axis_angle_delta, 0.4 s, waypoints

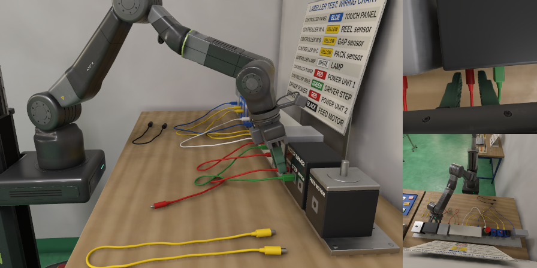R 695 -297 925, 32 0 -95, -1 -100 0, 23. Base. Camera 455 -1025 1242, 6 95 -30, 100 -7 -1

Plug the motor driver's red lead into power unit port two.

position: -2.0 -0.3 3.6; rotation: 0.01 0.01 -1.00 7.2
base: 0.0 0.0 0.0
